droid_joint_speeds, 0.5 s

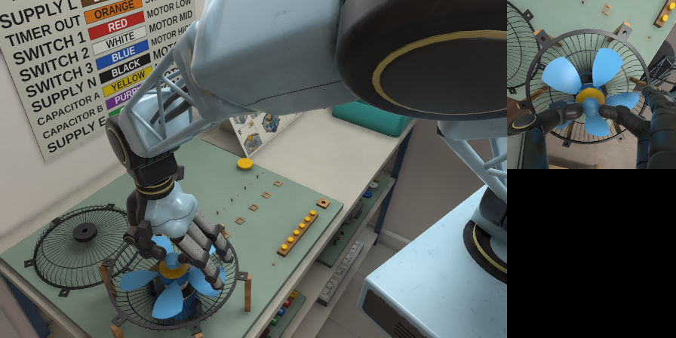R joints -90 46 -59 116 51 52 143, 460 404 165, -4 -3 -100, -78 -63 5, 23, tips 0 -25 157, 30 95 176, 0 21 160, -30 94 176. Torso joints 596. Base. Camera -1 584 763, 61 -49 -63, -61 -79 2

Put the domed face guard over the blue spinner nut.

[0.00, -0.02, -0.05, -0.07, -0.07, 0.08, -0.06, 0.69, 0.000, -0.025, 0.005, 0.000, 0.041, -0.024, 0.000, 0.026, 0.003, 0.000, 0.040, -0.024, 0.000, 0.000, 0.000, 0.000]
